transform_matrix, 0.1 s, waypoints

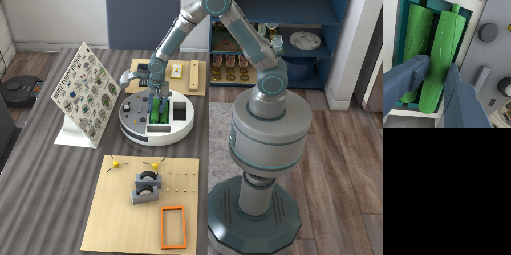R 517 -39 835, 14 1 -99, 99 2 14, 28. Base. Camera 337 1475 2103, 0 -74 -67, -100 -2 2
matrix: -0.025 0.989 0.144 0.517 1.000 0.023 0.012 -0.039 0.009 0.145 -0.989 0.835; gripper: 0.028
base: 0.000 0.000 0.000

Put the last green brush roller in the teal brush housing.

matrix: -0.024 0.989 0.143 0.517 1.000 0.023 0.013 -0.038 0.009 0.143 -0.990 0.835; gripper: 0.035
base: 0.000 0.001 0.000
